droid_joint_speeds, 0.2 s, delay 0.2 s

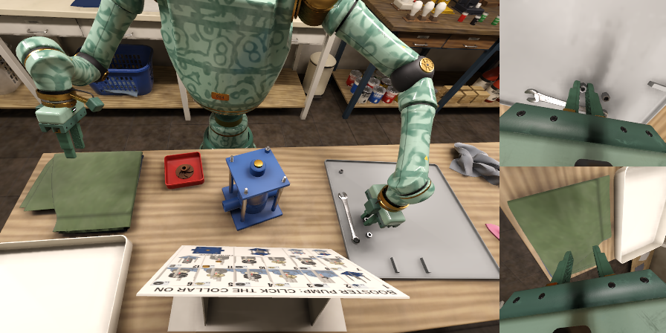R joints 22 35 -9 122 160 142 -134, 445 -315 172, 34 -2 -94, 91 25 33, 38. L joints 49 65 -67 72 101 -79 -48, 428 518 19, -1 0 -100, 97 24 -1, 12. Torso joints 389. Base. Camera 770 148 660, -59 -2 -81, -14 99 8

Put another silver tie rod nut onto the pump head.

[0.00, 0.00, 0.00, 0.00, 0.00, 0.00, 0.00, 0.65, 0.27, 0.28, 0.06, 0.55, 0.23, -0.51, 0.68, 1.00, 0.000, 0.000, 0.000, 0.00]
